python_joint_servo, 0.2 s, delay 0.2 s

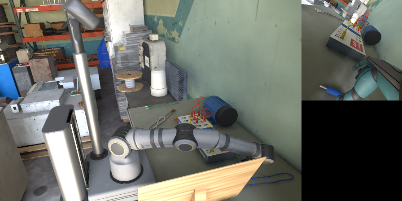R joints 30 72 24 42 15 78 -91, 574 -86 45, -16 6 -98, 35 94 0, 48, tips 13 -2 104, 12 81 104, 6 36 62. Torso joints 586. Base. Camera 35 -742 764, 19 89 -41, 97 -23 -6
arm.servo_j([0.527, 1.261, 0.417, 0.729, 0.257, 1.354, -1.592])
arm.gripper.move(0.048)
arm.move_thumb(0.013, -0.002, 0.104)
arm.move_index(0.012, 0.081, 0.104)
arm.move_middle(0.006, 0.036, 0.062)
torso.move(0.586)
base.move(0.000, 0.000, 0.000)

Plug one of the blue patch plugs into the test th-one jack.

arm.servo_j([0.494, 1.354, 0.413, 0.614, 0.232, 1.416, -1.650])
arm.move_index(0.013, 0.081, 0.105)
arm.move_middle(0.006, 0.037, 0.061)
